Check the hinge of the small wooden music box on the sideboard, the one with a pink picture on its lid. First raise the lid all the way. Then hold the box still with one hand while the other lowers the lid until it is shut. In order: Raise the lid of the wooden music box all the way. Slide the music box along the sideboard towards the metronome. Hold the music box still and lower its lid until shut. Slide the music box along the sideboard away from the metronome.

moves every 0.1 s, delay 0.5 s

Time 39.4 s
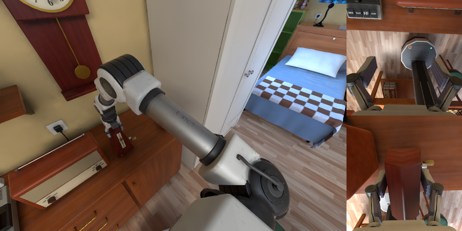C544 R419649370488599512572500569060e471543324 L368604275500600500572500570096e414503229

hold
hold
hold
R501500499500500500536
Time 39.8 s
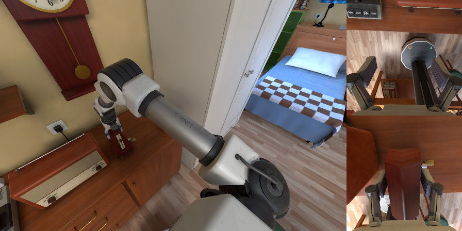C544 R418653370488598513572500569060e470546325 L368604275500600500572500570096e414503229

hold
R502500499
hold
hold
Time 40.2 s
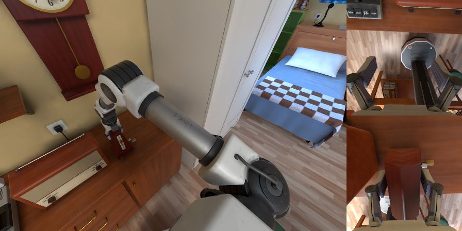C544 R418654370488598513572500569060e470546325 L368604276500600500572500570096e414503229

hold
R501497499
R503486497
R505473496
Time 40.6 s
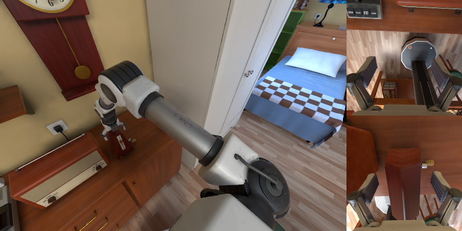C544 R418654371488598513572500569096e470547326 L368604276500600500572500570096e413503230

R506459494
R509454495
R521462505501503501500
R535476518502507501500
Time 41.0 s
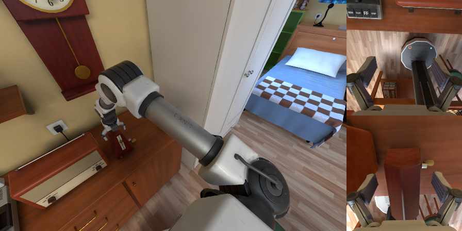C544 R419652370488598513572500569096e470545325 L368604276500600500572500570096e414503229

R546490529502508502500
R551497533502507501460
R554501534502505501460
R554503534502505501460
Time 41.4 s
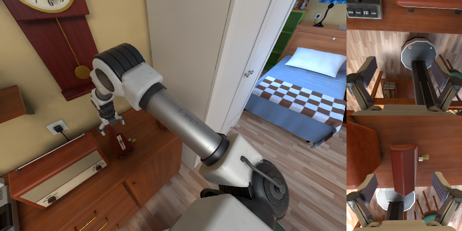C544 R422637370487598514573500568096e475532322 L368604276500600500572500570096e414503230

R554504534502505501460
R553506533502504500477
R553508533502504500500
R553509534503504500500
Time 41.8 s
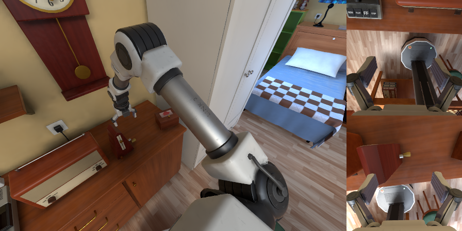C544 R440634381486598517579500561080e488526331 L368604276500600500572500570096e413503229

R552511533503505500500
R552513533503505500500
R551516532502505500500
R549519531502505500500
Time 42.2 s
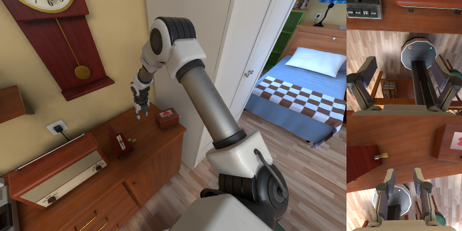C544 R461637395485597519582501557034e506526344 L368604276500600500572500570096e413503229

R543522527503505500500
R535523521503505500500
R523521514
R513519507
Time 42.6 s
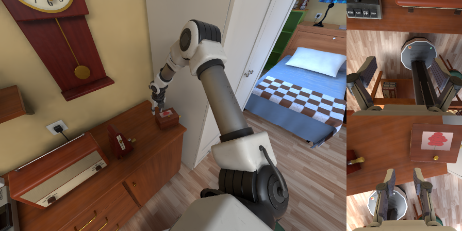C544 R480642408485596523585501552034e524531354 L368604276500600500572500570096e413503229

R505511503
R502504500
hold
hold
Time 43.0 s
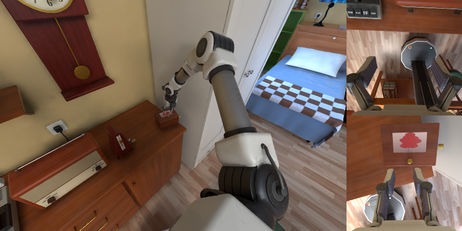C544 R494651416486596525588501547034e534540360 L368604276500600500572500570096e412503229

hold
hold
R500499497
R500498496
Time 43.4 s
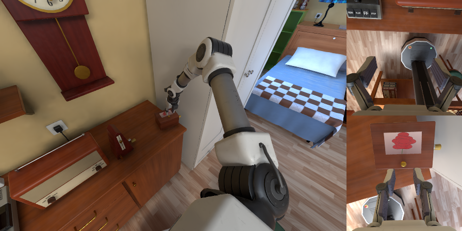C544 R495654418486596526588500547034e534542361 L368604276500600500572500570096e413503229

hold
hold
hold
R499507501
R497516504500501500500
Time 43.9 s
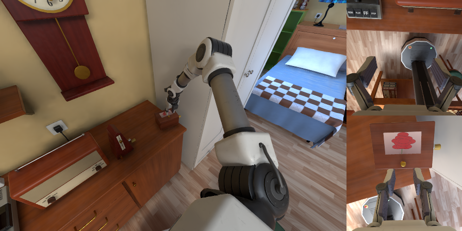C544 R495654418486596526588500547034e533542361 L368604276500600500572500570096e413503229

R496523505
R496523505
R497520504
R498514503
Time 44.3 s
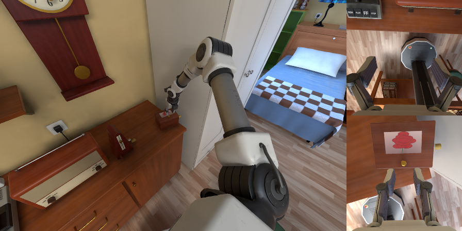C544 R495655418486596526588500547034e533543361 L368604276500600500572500570096e413503229

R499508501
R500503499
R500500498
hold
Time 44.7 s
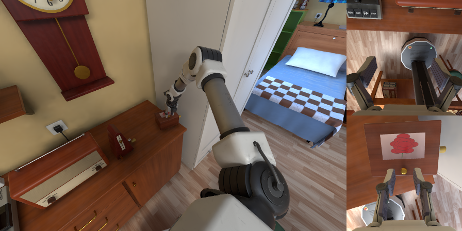C545 R494664420487596526589500546034e527550363 L368604276500600500572500570096e413503229

R500498498500500500478
hold
hold
hold
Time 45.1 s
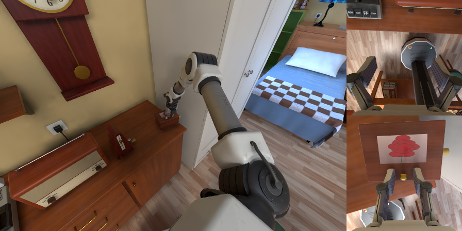C544 R493667421486596526589500546034e526553364 L368604276500600500572500570096e413503229

R500497499
R499490501
R497481504
R495472510
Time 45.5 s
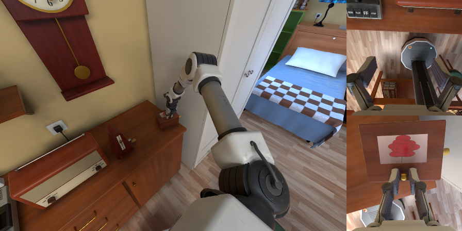C544 R493667421486596526589500546013e526553364 L368604276500600500572500570096e413503229

R492468515
R489468521
R487472525
R485478530
R484483532
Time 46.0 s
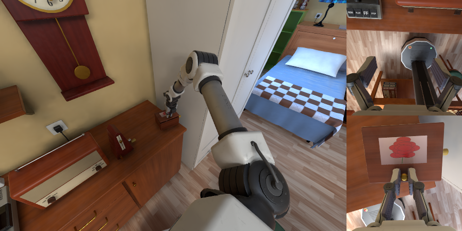C544 R493663422486596525589500546013e526550363 L368604276500600500572500570096e413503229

R485490531
R486495528
R489500523
R492501517
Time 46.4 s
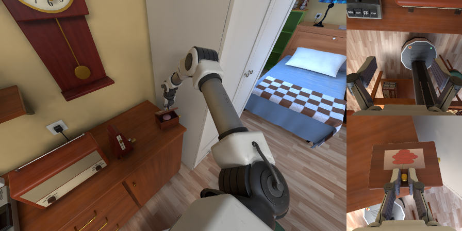C544 R488651431486596525589500546013e523550362 L368604276500600500572500570096e413503230

R496502509
R499501502501500500516
hold
hold
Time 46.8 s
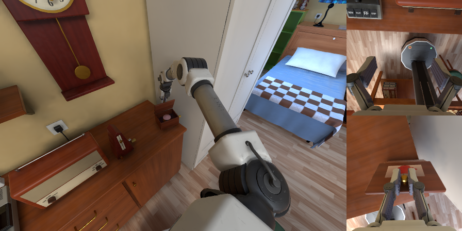C544 R482647443486596525589500546013e516561363 L368604276500600500572500570096e413503230

hold
R501496497
R502486494
R503475489499500499500
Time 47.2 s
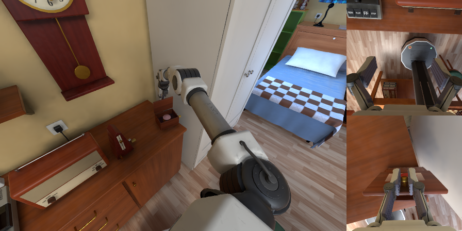C544 R480648446486596526589500546021e514567363 L368604276500600500572500570096e413503229

R503468477498500499500
R502469465497500498500
R498478453496500498500
R495491448496500498500
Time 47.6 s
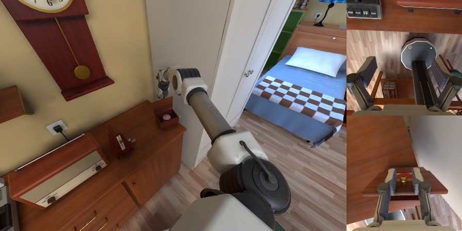C545 R480648446486596526589500546029e515564363 L368604275500600500572500570096e413503229

R492511452496500498500
R491528461496500498500
R491542471496500498500
R492547480496500498500
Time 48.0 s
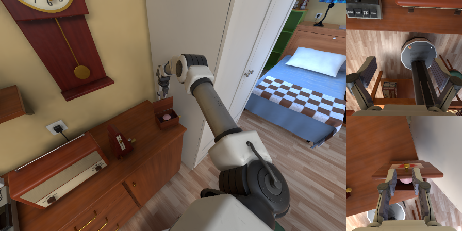C545 R481637437488596524589500546029e519545360 L368604275500600500572500570096e413503229

R494545489496500498500
R496540495497500499500
R498532498
R499525500499500500500
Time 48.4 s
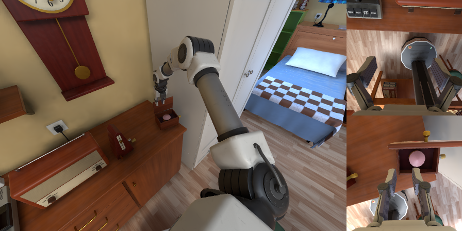C544 R478643421490598519589500546029e516542358 L368604276500600500572500570096e413503230

R500514500
hold
hold
hold
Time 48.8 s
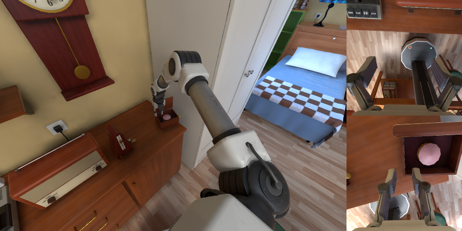C544 R476660417492599515589500546029e510554359 L368604276500600500572500570096e413503229

hold
hold
hold
R500498499
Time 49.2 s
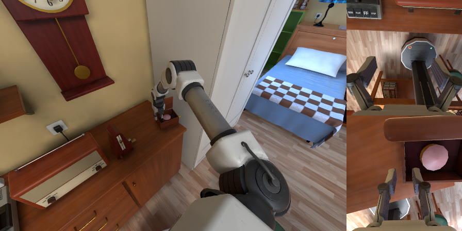C544 R475666417493599514589500546029e508557360 L368604276500600500572500570096e413503229

hold
R500498499
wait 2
R500510500500499500500
R499521501
R498530502500499499500
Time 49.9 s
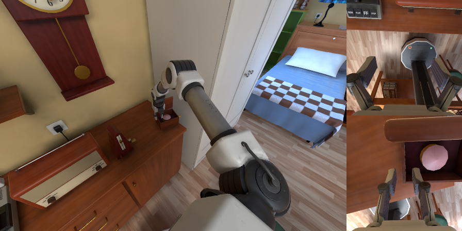C544 R475666418492599514589500546029e508557360 L368604276500600500572500570096e413503229

R497531503
R498526502
R499518501
hold
R500502499
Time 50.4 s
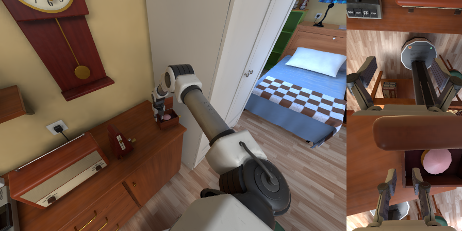C544 R475673419493599513588500547029e506564360 L368604276500600500572500570096e413503229

hold
R500499498500500500470
hold
hold
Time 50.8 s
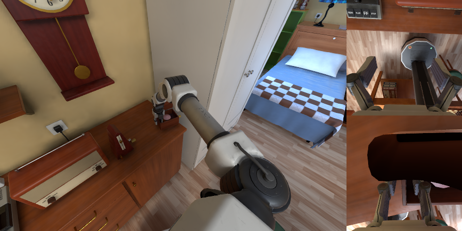C544 R474681419493599513588500547029e504573360 L368604276500600500572500570096e413503229

hold
R501497499
R501494499502500499500
R500490498502499497500
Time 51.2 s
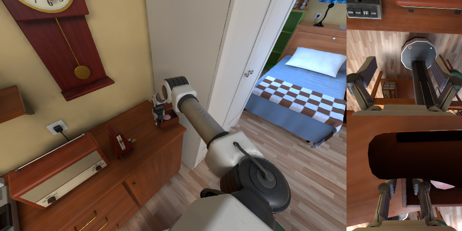C544 R474681420493599513588500547012e504573360 L368604276500600500572500570096e413503229

R497488491502499497500
R492488483503500497500
R487489471
R483491462
R481491456
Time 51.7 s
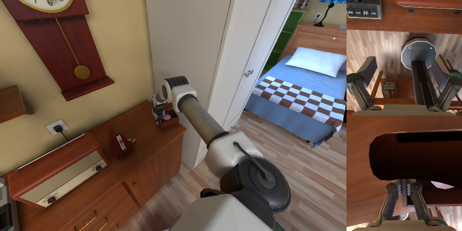C545 R474681419494599514589499546006e504572360 L368604275500600500572500570096e413503229

R479492455501499497500
R478494453
R479495453
R479495452
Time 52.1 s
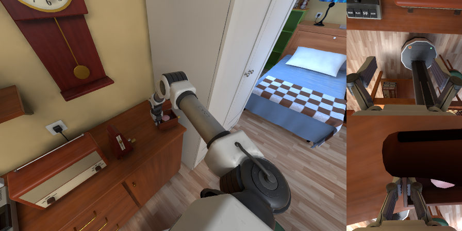C545 R470679411495599515588497547006e500564356 L368604275500600499572500570096e413503228

R479495453
R478496453
R479496453
R481495458
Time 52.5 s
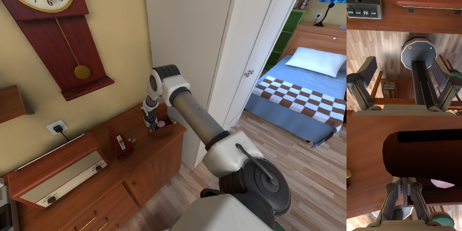C545 R462678394495599515588497547006e491557350 L368604275500600500572500570096e413503229

R484495464
R488496473
R492496480
R496496489
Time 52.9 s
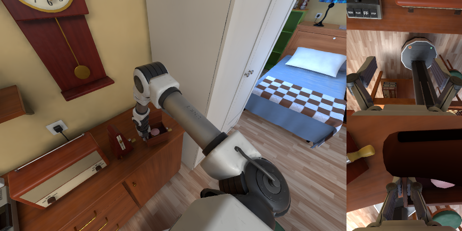C545 R454678377496599515588497547006e481553340 L368604275500600499572500570096e414503229

hold
hold
R500495499
R500495499503499497500
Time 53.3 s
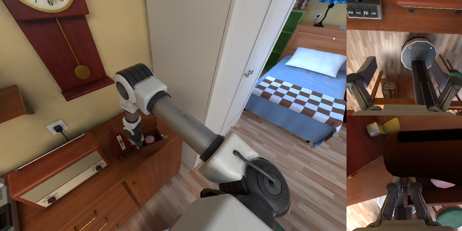C544 R448678364496599515588497547006e474551332 L368604275500600500572500570096e414503229

hold
R500495498503500497500
hold
hold
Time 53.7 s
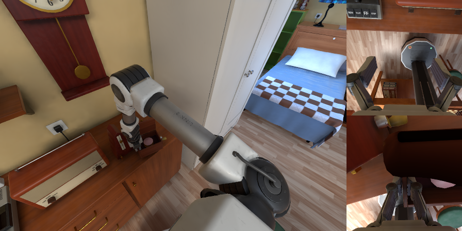C545 R448678362495599515588497547006e473551331 L368604275500600500572500570096e414503229

hold
R500499500501500499500 L507505503500497497460
R500502500500501500500 L514511509501494493460
R500504500500501501500 L521519515501491488460
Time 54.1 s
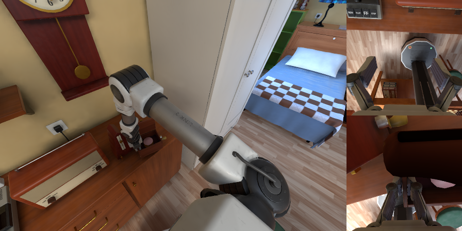C544 R448678362496599516588495548006e472551331 L368604275500600500572500570096e414503229

R500503500 L525522519501489485468
R500500499501500500500 L529525521501487483500
R500501499499499501523 L530526521501486483500
R500500499499499502500 L530526521501486483500
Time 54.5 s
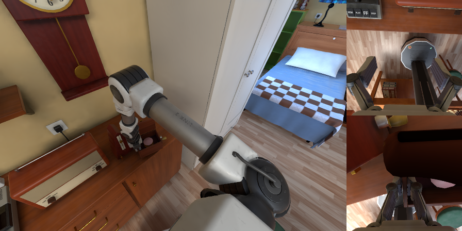C544 R447679363496599516588496548006e473553332 L370605277503600500570498572086e413505232

L530526522501487483500
L529526523501487483500
L528526523501487483500
L528525522502486483500
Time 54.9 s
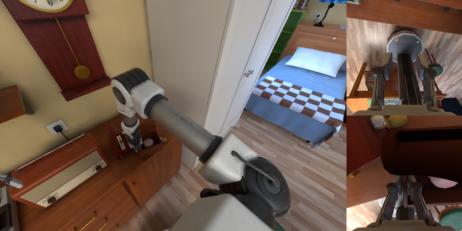C544 R447681363494599515588498547006e473554333 L379615284522598502557486581044e410512240

R501497498 L529525522502486483500
R502487496499500500500 L529525522502486483500
R503474495 L529525522501487483500
R504460495498500499500 L529525522501486483500
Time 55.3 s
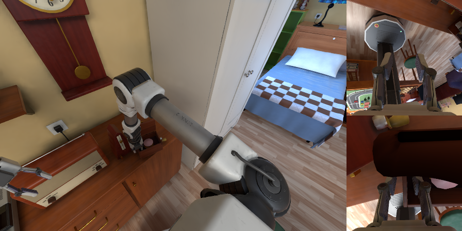C544 R447681363493599514588500547030e473555333 L390625294542591508537475590044e407522248

R505451495498500498500 L529525522501486483500
R505446501497500498500 L528525522502486483500
R506446507 L528524522502486484500
R506449517497500499500 L527524523501486484500
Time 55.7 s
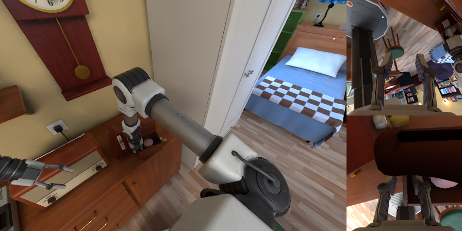C544 R447678362493599513588500547030e474550332 L401635303559579518514468594044e405534255

R507452523497500499500 L528525523501486483500
R507456530497500498500 L527526523501486483500
R507460535498500498500 L527526523501486483500
R507472537498500498500 L525525524501486484500
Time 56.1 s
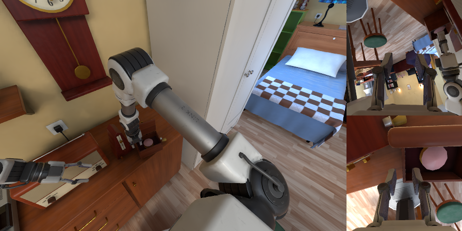C544 R449660362494599511588500547030e479534329 L412645312571564530489467594044e404547262

R506485537 L525526524501486484500
R505497533499500499500 L524526525502486483500
R504502525499500499500 L522526525502486483500
R502502514 L520526525501486483500
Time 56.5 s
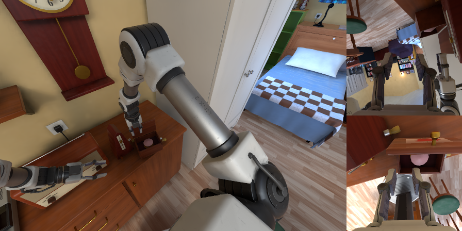C544 R451642371496600507588500548030e490525332 L422656321576548544466472590044e405563267

R501500504 L520526524501486484500
L518523522501487486500
L514520519501489488500
L510515515500491490500
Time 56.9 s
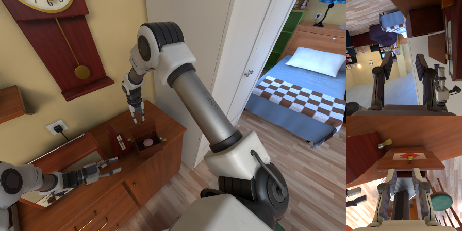C544 R453636385497600504588500548030e495529340 L432666331576530558445481582044e409581270

L507512510500493493500
L503506505500496496500
L501502501
hold
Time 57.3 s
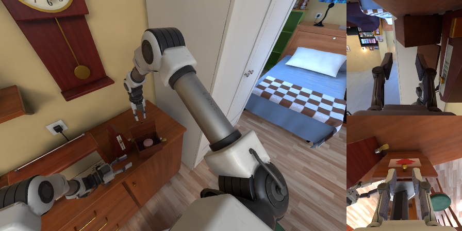C544 R454637388498600504588500548030e495530341 L439676341570514570430494571044e415599270

R500499498
hold
hold
hold
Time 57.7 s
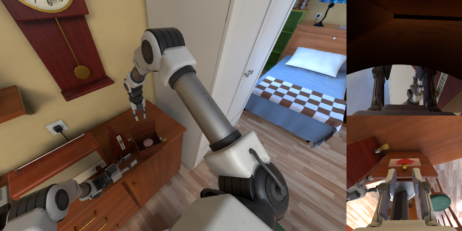C545 R453637388498600504588500548030e495530340 L442680345566508575425500566044e417606269

L500497497
hold
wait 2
R500511501 L501499498500500500482
R500522503501501500500
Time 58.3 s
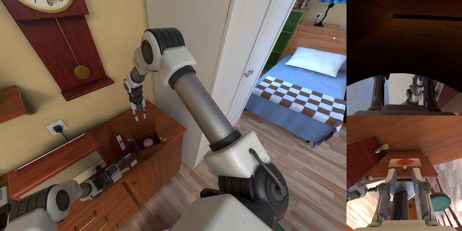C545 R453637388498600504588500548030e495531341 L441680345566508575425500566044e417605269

R500527503
R499522501
R499513499
R500505498500500500482 L501498499
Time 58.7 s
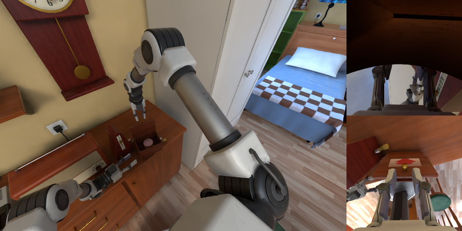C544 R453637388498600504588500548030e495531341 L441680345566508575425500566044e417605269

L505499504
R500500500 L509501510
R496502507 L512502514
R493504513 L513502514501499500500
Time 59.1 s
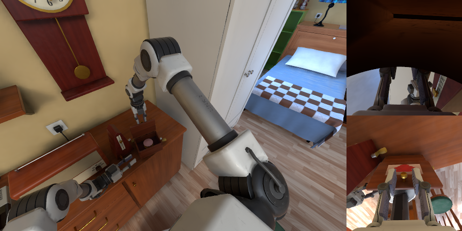C545 R453647389498600505588500547030e492538343 L442680345566509575425500566026e417605269

R494503511 L511501513
L510501511
L508499507
L506499504
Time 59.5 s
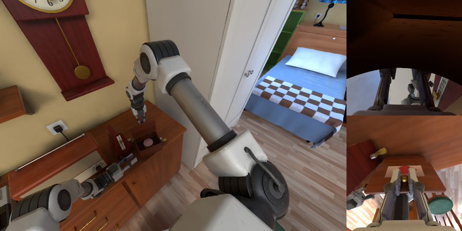C544 R453648390498600505588500547013e492539344 L444680348566508575425500566026e419608270

hold
hold
hold
R504498491500499500500 L501499502
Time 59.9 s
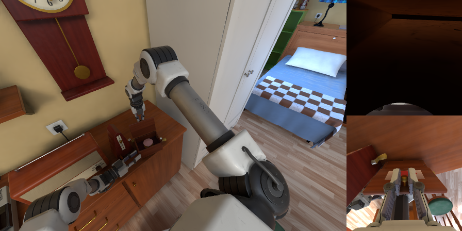C544 R451649394498600504588500547013e491543345 L448681353565508575425500566027e423611269

R508496483500498500500
R513497475 L502499502
R515500470
R516504468500500500500
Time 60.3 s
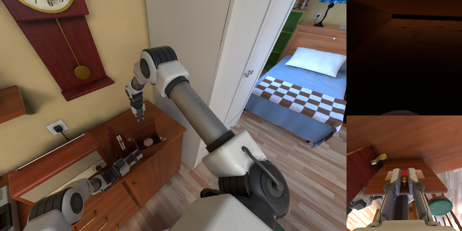C544 R451649394498600505588500547013e491543345 L449681354565507575424499566027e423612270

R516509468
R515513469
R514517471
R512521474 L501498501
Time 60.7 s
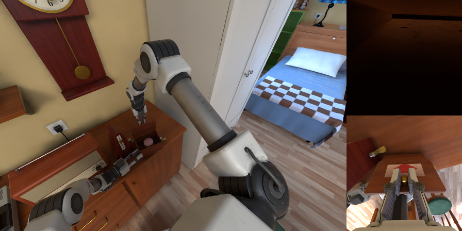C544 R455648386498600505587500548013e493536343 L449681354565507575424499565027e424612270

R511525477
R508526481
R506526485
R503522490
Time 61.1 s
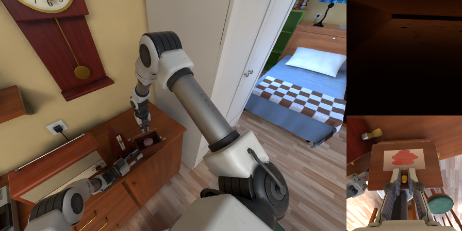C544 R461653375498600505587500549013e493533341 L449681354565507576424499565027e423612269

R502517493 L502499502
R500509495
R500503497
hold
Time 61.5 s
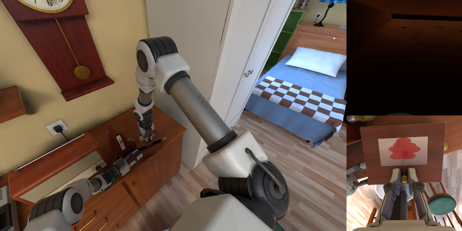C544 R465664368498600505587499549013e490537342 L449681354565508576424499565027e423612269

hold
R499501498500500500516 L502498500499500500517
hold
R500500498 L502499500
